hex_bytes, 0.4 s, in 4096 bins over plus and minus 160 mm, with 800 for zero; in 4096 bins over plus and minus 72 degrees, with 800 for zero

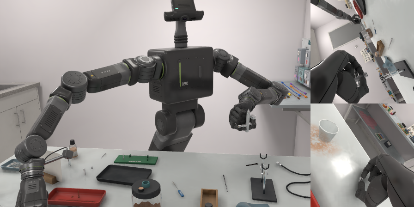R -326 503 668, 2 100 -5, 32 -6 -95, 1, tips 18 34 106, 19 56 108, 7 44 68, -10 41 61, -21 40 55. L 320 351 970, 19 29 -94, 98 -1 19, 0, tips 18 -36 106, 19 -55 108, 7 -45 62, -11 -43 55, -23 -42 51. Base. Camera 502, -1 24 97, 100 4 0

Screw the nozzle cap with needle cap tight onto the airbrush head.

87276F8107F181A5FCFFF800800800800800800800800800800800800800800800800800800800800800FFF800800800800800800800800800800800800800800800800800800
